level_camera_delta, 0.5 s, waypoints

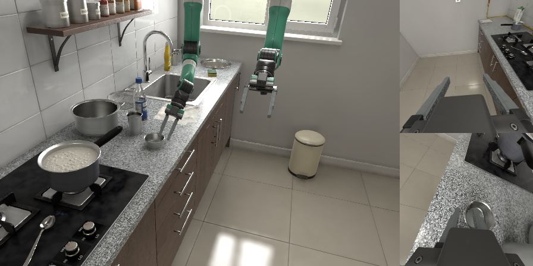R -130 660 1178, -34 75 -57, -94 -29 18, 30. L 202 407 912, -24 54 -81, -96 0 29, 80. Base. Camera 1597, 2 48 88, 100 -4 0

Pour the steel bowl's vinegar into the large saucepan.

R494518499500500500500 L500500500
